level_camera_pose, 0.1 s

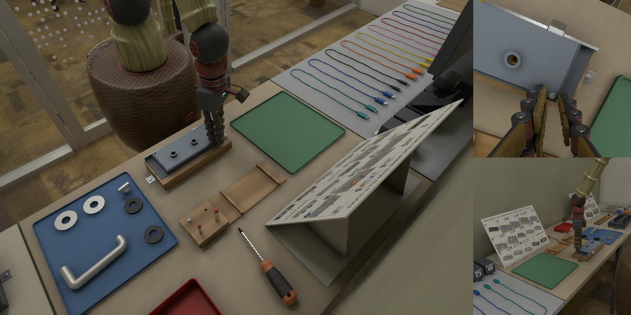R -61 590 571, 0 100 0, 41 0 91, 15. Base. Camera 1479, -1 77 63, 100 1 0
R485648393500600500541500591015 B500500500

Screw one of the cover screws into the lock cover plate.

R485647394500600500496500600015
